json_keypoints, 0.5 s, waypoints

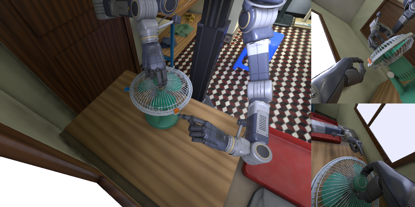R 465 1 280, 0 1 -100, 70 71 1, 46, tips 14 15 124, 24 76 125, 6 76 125, -10 43 56, -22 42 51. L 557 173 184, 23 -86 -45, -11 44 -89, 0, tips 32 -78 94, 29 -110 121, 5 -40 64, -10 -37 59, -22 -38 55. Base. Camera 788 240 686, -44 -38 -82, -56 82 -8
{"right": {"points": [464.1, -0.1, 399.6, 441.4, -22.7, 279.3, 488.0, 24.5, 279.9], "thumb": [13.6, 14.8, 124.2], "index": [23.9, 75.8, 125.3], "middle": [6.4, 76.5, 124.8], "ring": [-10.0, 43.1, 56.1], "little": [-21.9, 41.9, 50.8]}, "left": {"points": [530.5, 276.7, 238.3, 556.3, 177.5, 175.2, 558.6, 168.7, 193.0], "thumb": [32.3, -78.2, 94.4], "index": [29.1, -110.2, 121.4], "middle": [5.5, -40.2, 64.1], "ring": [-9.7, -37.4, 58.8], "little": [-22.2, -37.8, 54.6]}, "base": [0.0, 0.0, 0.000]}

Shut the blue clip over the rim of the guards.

{"right": {"points": [464.5, 0.0, 399.2, 439.3, -25.0, 278.9, 490.8, 27.0, 279.5], "thumb": [13.7, 10.2, 124.1], "index": [23.7, 79.5, 125.1], "middle": [6.5, 80.2, 124.8], "ring": [-10.1, 43.3, 56.1], "little": [-21.2, 41.2, 51.4]}, "left": {"points": [497.2, 297.9, 245.3, 525.1, 201.5, 178.8, 527.8, 192.2, 196.3], "thumb": [32.2, -78.4, 94.2], "index": [29.0, -110.2, 121.4], "middle": [5.4, -40.2, 64.0], "ring": [-9.7, -37.4, 59.3], "little": [-22.1, -37.8, 54.5]}}
